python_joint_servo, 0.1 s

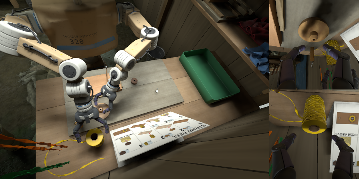R joints 121 -3 -126 62 -58 5 74, 637 -131 955, 61 -7 -79, 11 99 0, 104, tips 0 -60 146, 0 60 147. L joints 102 4 -95 74 -53 6 8, 499 -60 889, 23 -52 -83, 91 40 0, 50, tips 0 34 146, 0 -33 147. Torso joints 391. Base. Camera 743 -82 1558, -36 33 -87, 42 89 16
right.servo_j([2.118, -0.044, -2.194, 1.077, -1.006, 0.095, 1.291])
right.gripper.move(0.104)
right.move_thumb(0.000, -0.060, 0.146)
right.move_index(0.000, 0.060, 0.147)
left.servo_j([1.780, 0.068, -1.661, 1.289, -0.932, 0.098, 0.144])
left.gripper.move(0.050)
left.move_thumb(0.000, 0.034, 0.146)
left.move_index(0.000, -0.033, 0.147)
torso.move(0.391)
base.move(0.000, 0.000, 0.000)

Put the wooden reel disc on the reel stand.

left.servo_j([1.759, 0.068, -1.671, 1.288, -0.917, 0.084, 0.134])
left.gripper.move(0.041)
left.move_thumb(0.000, 0.028, 0.146)
left.move_index(0.000, -0.028, 0.147)
